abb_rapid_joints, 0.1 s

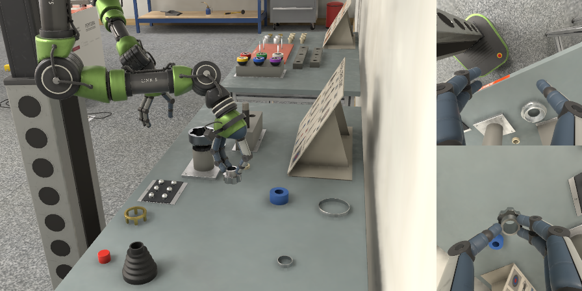R joints -13 -13 103 -32 -63 -125, 428 -194 141, 1 -1 -100, -84 55 -1, 22, tips 0 -20 145, 12 20 146, -12 19 146. L joints -58 -51 114 -39 -79 -60, 135 260 101, 0 0 -100, 65 76 0, 87, tips 0 53 145, 12 -51 147, -12 -51 147. Torso joints 837. Base. Camera 523 -1303 706, -11 91 -41, 99 9 -5
T_ROB_R: MoveAbsJ [-13.1,-13.2,102.6,-32.2,-62.7,-125.4], vmax, fine, tool0;
T_ROB_R: g_MoveTo 22.5;
T_ROB_R: Set_thumb [0.0,-20.1,145.0];
T_ROB_R: Set_index [11.5,20.0,146.4];
T_ROB_R: Set_middle [-11.5,19.0,146.4];
T_ROB_L: MoveAbsJ [-57.6,-51.4,114.1,-38.6,-79.4,-59.8], vmax, fine, tool0;
T_ROB_L: g_MoveTo 87.1;
T_ROB_L: Set_thumb [0.0,52.8,145.1];
T_ROB_L: Set_index [11.5,-51.4,146.7];
T_ROB_L: Set_middle [-11.5,-51.3,146.8];
Set_torso [836.6];
Set_base [0.0,0.0,0.0];

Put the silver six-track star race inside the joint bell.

T_ROB_R: MoveAbsJ [-26.9,-14.1,106.6,-35.3,-72.5,-116.2], vmax, fine, tool0;
T_ROB_R: g_MoveTo 7.6;
T_ROB_R: Set_thumb [0.0,-11.3,142.1];
T_ROB_R: Set_index [11.5,12.2,143.8];
T_ROB_R: Set_middle [-11.5,13.0,144.5];
T_ROB_L: MoveAbsJ [-57.4,-51.4,114.1,-38.7,-79.2,-59.9], vmax, fine, tool0;
T_ROB_L: g_MoveTo 87.4;
T_ROB_L: Set_thumb [0.0,52.7,145.1];
T_ROB_L: Set_index [11.5,-51.8,146.7];
T_ROB_L: Set_middle [-11.5,-52.0,146.8];
Set_base [0.2,0.0,0.0];
